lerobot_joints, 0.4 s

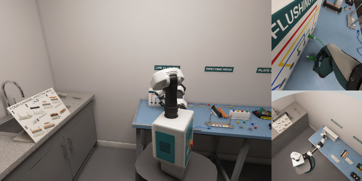R joints -38 110 51 -78 70 -42, 335 -738 41, 30 -20 -93, -91 -35 -22, 0, tips 17 36 106, 19 53 108, 7 44 67, -10 42 60, -21 41 54. Torso joints 275. Base. Camera -157 597 746, 51 -79 -34, -84 -54 0
{"j1.pos": -38.3, "j2.pos": 109.9, "j3.pos": 51.4, "j4.pos": -78.3, "j5.pos": 70.1, "j6.pos": -41.6, "grip.pos": 0, "thumb_x.pos": 17.4, "thumb_y.pos": 35.9, "thumb_z.pos": 106.2, "index_x.pos": 18.9, "index_y.pos": 53.5, "index_z.pos": 107.6, "middle_x.pos": 6.5, "middle_y.pos": 44.0, "middle_z.pos": 66.9, "ring_x.pos": -9.8, "ring_y.pos": 41.6, "ring_z.pos": 60.2, "little_x.pos": -21.2, "little_y.pos": 40.6, "little_z.pos": 54.4, "t1.pos": 274.7, "forward.pos": 0.0, "left.pos": 0.0, "turn_left.pos": 0.0}

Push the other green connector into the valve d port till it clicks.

{"j1.pos": -50.0, "j2.pos": 113.6, "j3.pos": 40.5, "j4.pos": -64.0, "j5.pos": 68.4, "j6.pos": -52.1, "grip.pos": 0, "thumb_x.pos": 17.4, "thumb_y.pos": 38.2, "thumb_z.pos": 105.2, "index_x.pos": 19.0, "index_y.pos": 51.3, "index_z.pos": 106.5, "middle_x.pos": 6.5, "middle_y.pos": 44.0, "middle_z.pos": 67.1, "ring_x.pos": -9.9, "ring_y.pos": 41.6, "ring_z.pos": 60.3, "little_x.pos": -20.8, "little_y.pos": 40.6, "little_z.pos": 54.5, "t1.pos": 274.7, "forward.pos": 0.0, "left.pos": -0.1, "turn_left.pos": 0.0}
